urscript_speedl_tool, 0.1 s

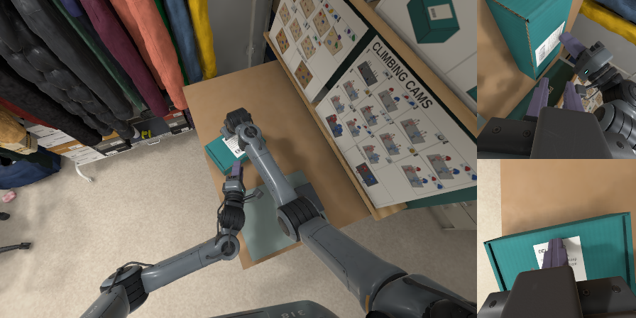R -39 762 413, -18 95 25, 81 0 58, 0. L 0 701 239, 10 33 94, -26 -90 34, 26. Base. Head -9 69. Camera 854, 0 93 36, 100 0 0

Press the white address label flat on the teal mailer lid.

speedl(in_tool([-0.027, -0.004, 0.044, 0.00, 0.00, 0.00]), a=5) # right
rq_move(255) # right
speedl(in_tool([0.005, 0.143, -0.148, 0.00, 0.00, 0.00]), a=5) # left
rq_move(184) # left
set_base([0.000, 0.000, 0.00])
set_head([0.00, 0.00])
